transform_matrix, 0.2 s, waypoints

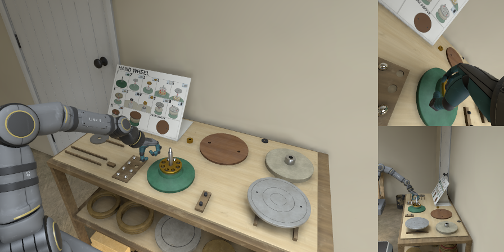R 525 -9 79, -4 -9 -100, 89 -45 1, 16, tips 14 19 90, 14 59 92, 5 37 62. Base. Camera -71 -422 701, 77 33 -55, 41 -91 2
matrix: 0.446 0.894 -0.039 0.525 0.890 -0.447 -0.091 -0.009 -0.099 0.006 -0.995 0.079; gripper: 0.016; thumb: 0.014 0.019 0.090; index: 0.014 0.059 0.092; middle: 0.005 0.037 0.062
base: 0.000 0.000 0.000

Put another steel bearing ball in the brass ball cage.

matrix: 0.508 0.861 -0.011 0.492 0.861 -0.508 -0.029 0.042 -0.031 0.005 -1.000 0.053; index: 0.014 0.059 0.091
